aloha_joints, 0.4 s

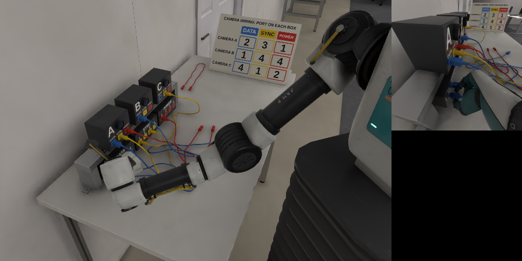R joints 36 7 39 -43 -84 154, 542 -455 37, 39 -41 -82, -74 -67 -2, 6, tips 8 35 123, 15 66 126, 7 45 64, -10 43 57, -22 41 52. Torso joints 452. Base. Camera 511 248 722, -25 -75 -62, -95 32 1
[0.630, 0.121, 0.689, -0.743, -1.458, 2.687, 0.06, 0.008, 0.035, 0.123, 0.015, 0.066, 0.126, 0.007, 0.045, 0.064, -0.010, 0.043, 0.057, -0.022, 0.041, 0.052, 0.452, 0.000, 0.000, 0.000]

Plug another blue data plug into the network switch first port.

[0.608, 0.116, 0.726, -0.745, -1.473, 2.680, 0.11, 0.015, 0.028, 0.124, 0.015, 0.065, 0.125, 0.006, 0.043, 0.072, -0.010, 0.041, 0.061, -0.022, 0.040, 0.057, 0.452, 0.000, 0.000, 0.000]
